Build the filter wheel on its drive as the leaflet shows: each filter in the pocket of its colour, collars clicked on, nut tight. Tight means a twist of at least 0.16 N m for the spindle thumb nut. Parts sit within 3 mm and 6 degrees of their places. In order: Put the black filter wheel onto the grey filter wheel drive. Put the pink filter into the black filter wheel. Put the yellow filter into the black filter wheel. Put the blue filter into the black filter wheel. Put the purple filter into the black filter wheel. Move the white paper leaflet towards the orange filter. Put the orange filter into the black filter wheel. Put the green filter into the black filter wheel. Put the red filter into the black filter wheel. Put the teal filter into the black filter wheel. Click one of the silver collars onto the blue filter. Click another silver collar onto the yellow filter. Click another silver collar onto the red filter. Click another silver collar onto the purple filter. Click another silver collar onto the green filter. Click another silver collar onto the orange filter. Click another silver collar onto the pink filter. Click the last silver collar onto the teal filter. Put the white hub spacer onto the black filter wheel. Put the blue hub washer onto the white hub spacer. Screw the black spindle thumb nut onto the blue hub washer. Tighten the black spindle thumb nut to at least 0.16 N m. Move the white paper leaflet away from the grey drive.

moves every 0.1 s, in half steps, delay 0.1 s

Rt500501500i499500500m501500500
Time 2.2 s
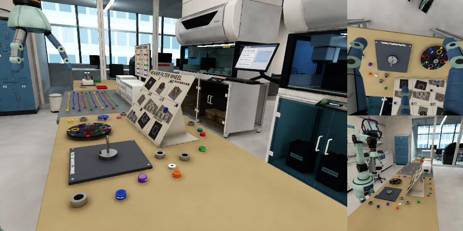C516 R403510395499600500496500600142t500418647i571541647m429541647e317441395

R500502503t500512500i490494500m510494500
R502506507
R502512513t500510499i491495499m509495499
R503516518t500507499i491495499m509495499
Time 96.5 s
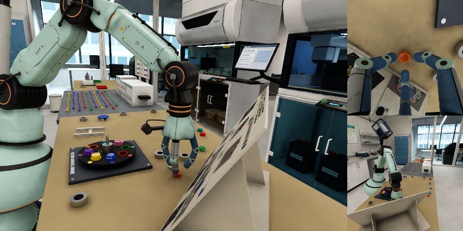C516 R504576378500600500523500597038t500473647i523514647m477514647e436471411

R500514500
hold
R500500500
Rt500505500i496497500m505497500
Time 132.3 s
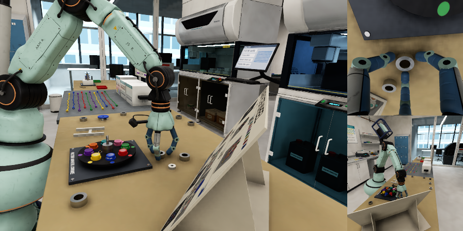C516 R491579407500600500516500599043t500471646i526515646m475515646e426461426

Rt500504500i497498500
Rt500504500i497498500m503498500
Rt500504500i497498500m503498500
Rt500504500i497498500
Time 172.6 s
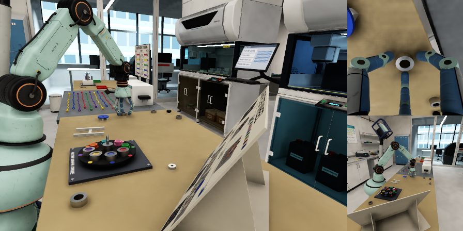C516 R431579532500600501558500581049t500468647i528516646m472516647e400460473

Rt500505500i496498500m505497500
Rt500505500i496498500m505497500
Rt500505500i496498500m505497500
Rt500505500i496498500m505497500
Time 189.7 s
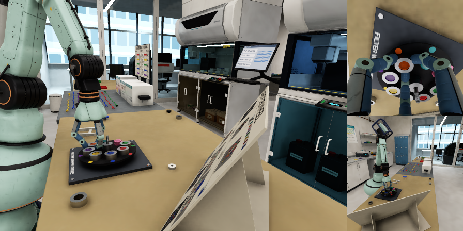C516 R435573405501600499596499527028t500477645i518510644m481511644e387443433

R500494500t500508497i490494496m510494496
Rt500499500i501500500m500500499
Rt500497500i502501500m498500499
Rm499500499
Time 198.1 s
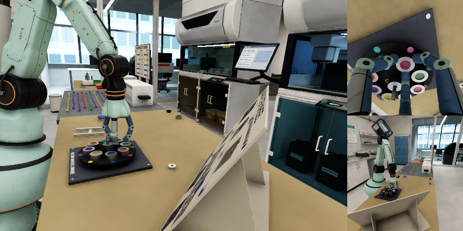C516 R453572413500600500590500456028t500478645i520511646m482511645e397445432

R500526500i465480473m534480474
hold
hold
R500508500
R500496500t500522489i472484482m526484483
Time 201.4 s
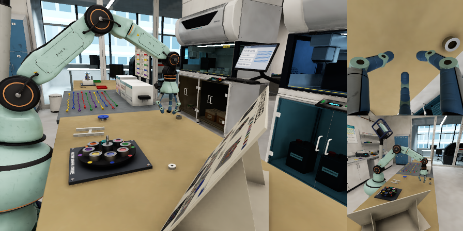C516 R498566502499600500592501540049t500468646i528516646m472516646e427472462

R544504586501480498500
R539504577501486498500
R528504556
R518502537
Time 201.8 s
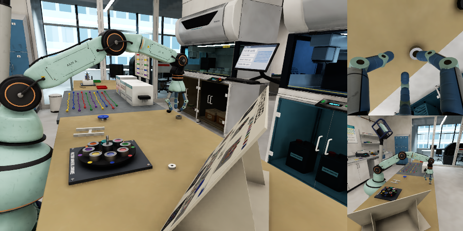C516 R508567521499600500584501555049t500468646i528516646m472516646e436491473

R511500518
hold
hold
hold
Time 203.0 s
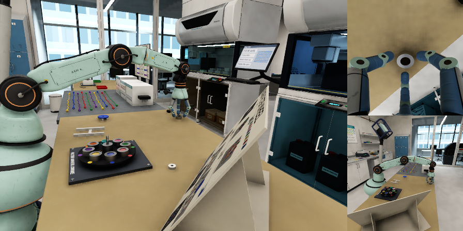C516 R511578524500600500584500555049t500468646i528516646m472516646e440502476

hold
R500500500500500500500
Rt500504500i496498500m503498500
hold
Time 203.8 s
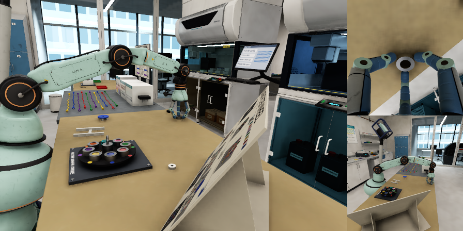C516 R511579525500600500583500555038t500473646i523514646m477513646e440502477

Rt500504500i496498500m503498500
Rt500504500i496497500m504498500
Rt500505498i493496497m507497497
Rt500516492i478487487m521488488
Rt500527485i467481476m533481477
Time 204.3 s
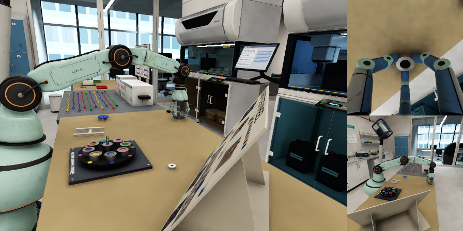C516 R511579525500600500583500555031t500477646i520512647m479512646e440502477

Rt500529483i464479472m535480474
R500498500i465479473m534481475
R498484496
R494468489
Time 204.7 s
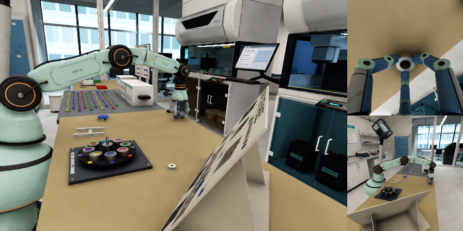C516 R511579524500600500583500555028t500478645i519512646m481511645e440502477

R479462466500496500500
R463466439500492500500
R449474418500484500500
R443482407500476500500
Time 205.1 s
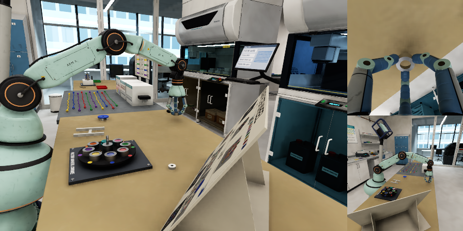C516 R505572515500600500581499559028t500478645i519512646m481511645e435488472

R443488404499470502500
R443490404499468502500
R442492406499466502500
R442492406499466502500
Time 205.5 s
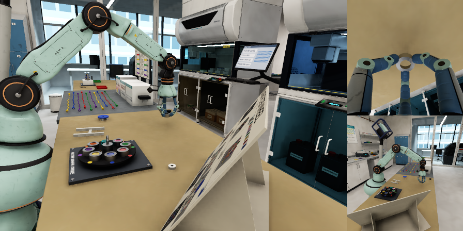C516 R492569494501600501565499576028t500478645i519512646m481511645e425468460

R444490406497466500500
R444490406497466500500
R444492406497468503500
R443492407497468503500
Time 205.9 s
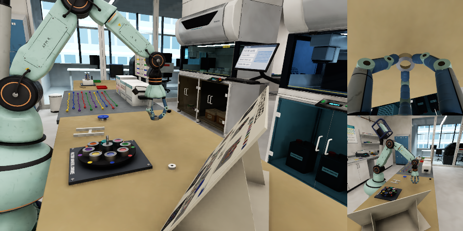C516 R480567473501600501543499590028t500478645i519512646m481511645e413456449

R443490404499466502500
R444490406497466500500i466478473
R444492406497468500500
R443492404499466502500
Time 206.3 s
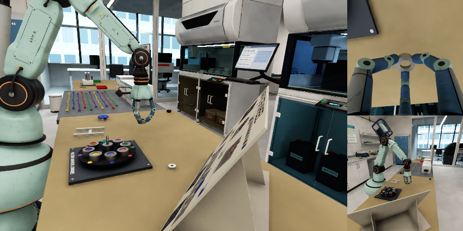C516 R467565453501600501519499598028t500478645i519512646m481511645e401448441

R443490404499466502500
R444490406496468502500
R444492406496470502500
R446494407499474502500
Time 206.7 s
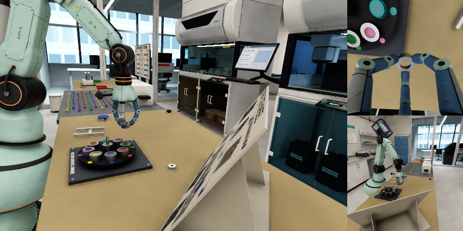C516 R454563432500600501495499600028t500478645i519512646m481511645e389444436

R449500413499482502500
R458510426496490502500
R474522451
R487528475499498502500
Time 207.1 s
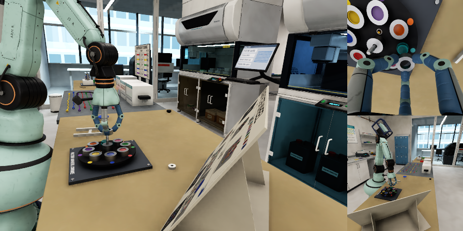C516 R443564415500600501483500598028t500478645i519512646m481511645e382442435

R498518490
R500506497
hold
hold
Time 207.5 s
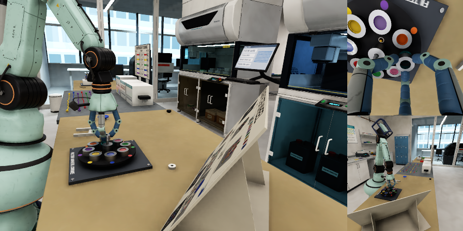C516 R442567413500600500482499598028t500478645i519512646m481511645e385443434

R502510501
R500520500
R500522500
R501518498
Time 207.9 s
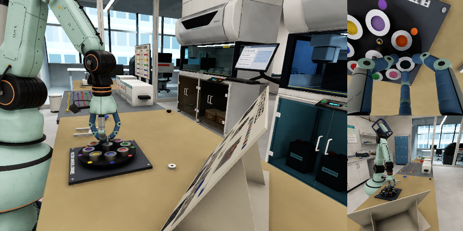C516 R442570413500600500482500598028t500478645i519512646m481511645e387443434

R500516500
R500516500
R500520500
R500524500
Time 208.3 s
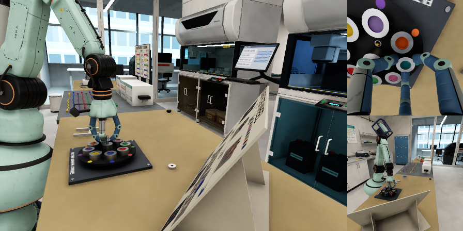C516 R442572413500600500482500598028t500479645i519512645m481512645e390443433

R500522500
hold
hold
R499506502
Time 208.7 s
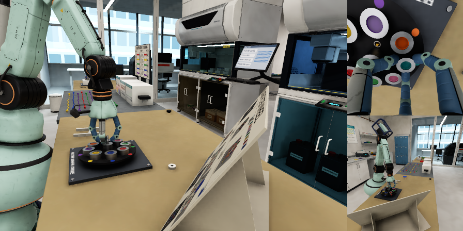C516 R442573413500600500482500598028t500479644i520512645m482512644e391444433

R499494502t500521489i472483482m526484483
R500496500t500508497i489494496m510494496
R500498500t500500499i501501500m500501500
Rt500498499i502502500m498502500
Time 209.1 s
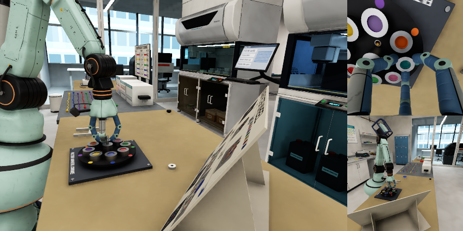C516 R442572413500600500482500598030t500477645i520512646m481512645e390443433

Rt500499499i502502500
hold
R500494500
R500470500
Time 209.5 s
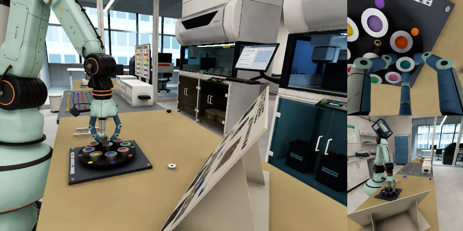C516 R442572413500600500482500598035t500475645i523514646m479513645e390443433

R500446500
R497432500t500499501i501500500m498501501
R499432502t500497501i502501500m497501501
R500458500t500496501m496501501
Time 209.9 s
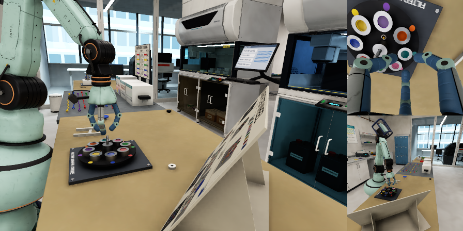C516 R442560413500600500482500598036t500475645i523514646m478514645e380442436

R501486498t500497501
Rt500498501i501500501
hold
Rt500499501i501500501m499501501
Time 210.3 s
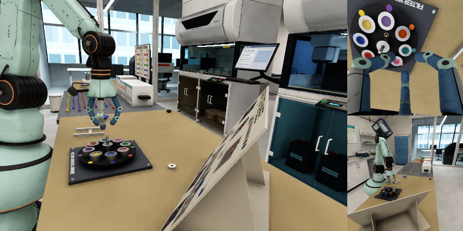C516 R442556413500600500482500598042t500471646i525515647m475514646e377442436

Rt500492503i507504502m493504503
R500500500t500476505i521512504m478512505
Rt500460502i536520502m464520502
Rt500461498i537521497m463521497
Rt500472495i526515495m474515495
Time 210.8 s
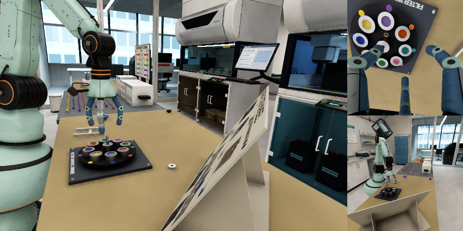C516 R442556413500600500482500598105t500438651i552530651m448530651e377442436

Rt500486496
hold
hold
hold
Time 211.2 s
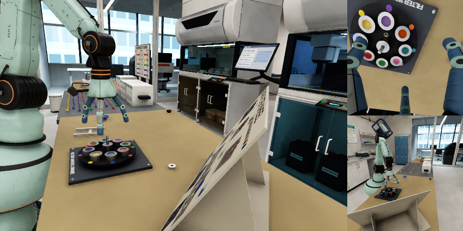C516 R442556413500600500482500598142t500418647i571541647m429541647e377442436

R504500498t500506500i495497500m505497500
R508500497t500514500i489494500m511494500
R515502495i490494500m510494500
R521502492t500509500i490495500m510495500
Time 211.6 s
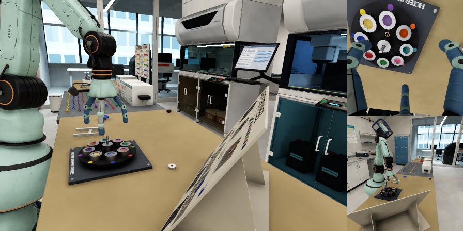C516 R444556412500600500482500598128t500428647i563536647m437536647e378442436

R525502490t500506500i490494500m510495500
R528504490500498500500i490494500m510494500
R533504487498496499500t500505500i490494500m510494500
R537506485t500506500i490494500m510494500
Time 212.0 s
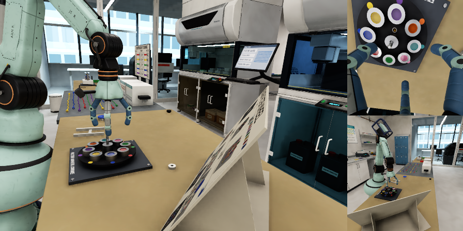C516 R449557410499600500481500598105t500436647i551529647m449529647e383442435

R540506485500496500500t500508500i490494500m510494500
R541506483500496500500t500509500i490494497m510494497
R541508483500496500500t500509500i490494493m510494493
R541510483500496500500t500509500i490494489m510494489
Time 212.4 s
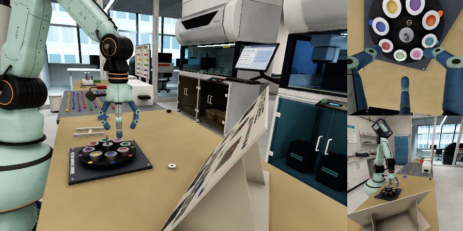C516 R458558406499600500478500598079t500446647i538522645m462522645e392444432

R541510483498496499500t500509499i489494489m511494489
R539510483500496497500t500512493i490494493m510494493
R539512483501496498500t500512490i497498497m503498497
R540512485500496500500t500512488i497499499m503498499
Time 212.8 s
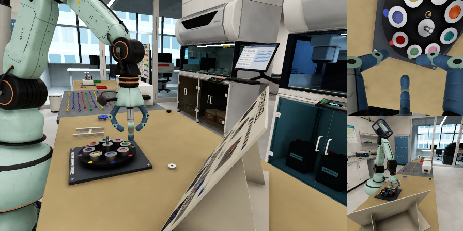C516 R467561403500600500475500597050t500460643i525514633m475514634e401446429

R540512485498496499500t500511492i498499499m502499499
R540512485498496499500t500507497i499499499m501499499
R540514485500496500500t500500503i492495496m508496496
R541516483500496500500t500494503i499500500m501500500
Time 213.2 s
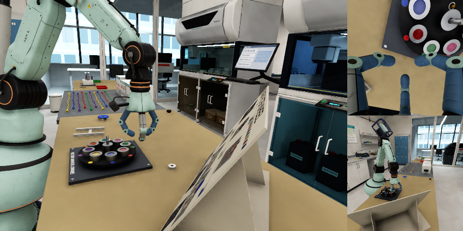C516 R476563399499600500472500596039t500472633i523513632m477513632e409450426

R540516485500496497500t500499498
R537516485500496497500t500505496i502501501m498501501
R539516483500496500500t500514493i491495495m509494495
R539518483500494500500t500503499i501500500m499500500
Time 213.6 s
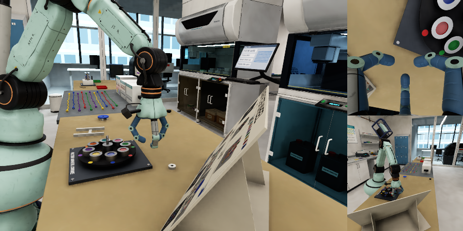C516 R485567396500600500469500595036t500473632i522513632m478513632e417455423

R537518485
R536516486498496499500i505503503m495503503
R533516487
R529516488501498498500
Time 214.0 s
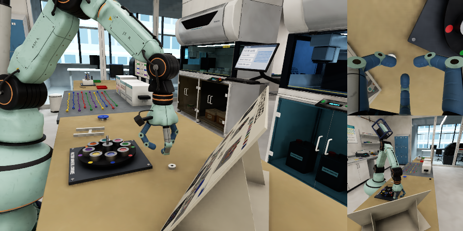C516 R493571392499600500466500594036t500474632i522513632m478512632e425460420

R525514490501498498500
R522512490
R519510493
R515510495
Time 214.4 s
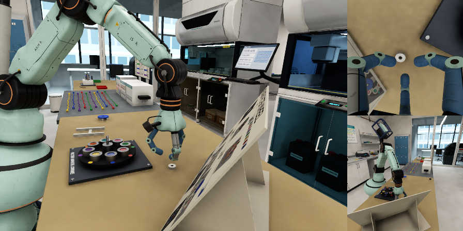C516 R499574390500600500465500594036t500474632i522513633m478513633e430464418

R512506495
R508504497
hold
hold
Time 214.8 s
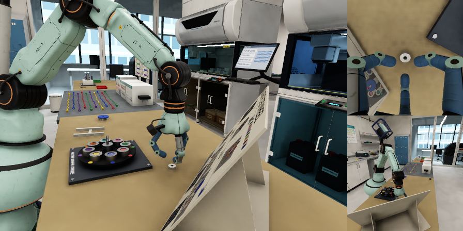C516 R501575389500600500465500594036t500474632i522513633m478513633e432466417

R500500500
hold
R500502500
R500506500
R500510500
R500510500
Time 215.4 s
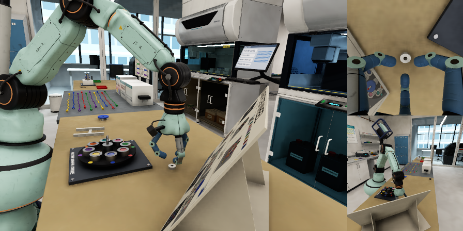C516 R501576389500600500465500594036t500474632i522513633m478513633e433467417

R500510500
R502510501
R502510501
R500512500
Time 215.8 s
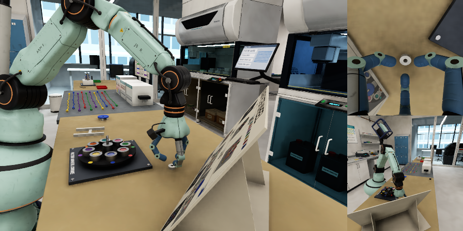C516 R501578389500600500465500594036t500474632i522513633m478513633e433468417

R499512502
R499510502
R500510500
R500512500
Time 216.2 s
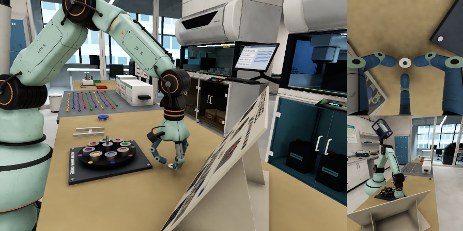C516 R501580389500600500465500594036t500474632i522513633m478513633e434468416

R500512500
R500510500
R500510500
R500510500
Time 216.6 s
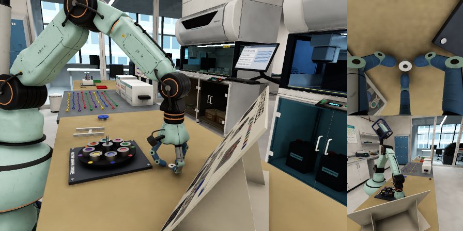C516 R501583389500600500465500594036t500474632i522513633m478513633e435469416

R500510500
R500500500
hold
hold
hold
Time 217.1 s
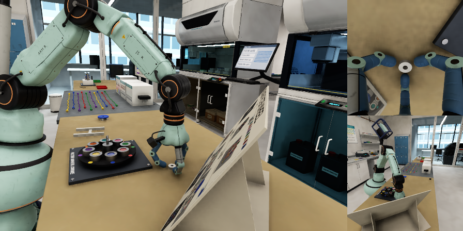C516 R501584389500600500465500594036t500474632i522513632m477513633e436470416

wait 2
Rt500503500i498499500m502499500
Rt500506500i496498500m504498500
Ri496498500m504498500
Ri496498500m504498500
Rt500502500i496497500m504498500
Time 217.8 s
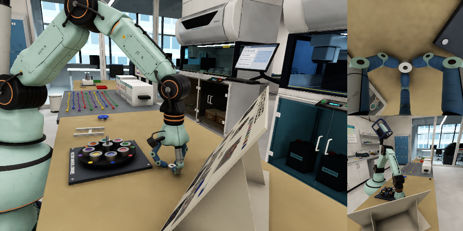C516 R501584389500600500465500594027t500479632i519511632m481511633e436470416

Rt500502500i496497500m504498500
Rt500503500i496497500m504498500
Rt500503500i498499500m504497500
Rt500500499i498499498m502499498
Rt500502498i495498496m504497496
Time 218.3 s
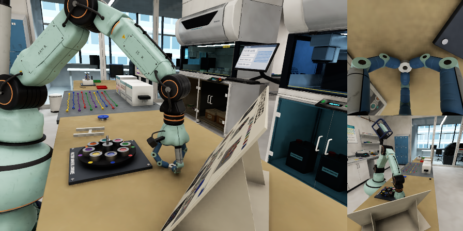C516 R501584389500600500465500594020t500482633i516509633m485509633e436470416

Rt500504497i492496495m507496495
R500494500i493496496
R500486500i494497497
R500480500m506498497
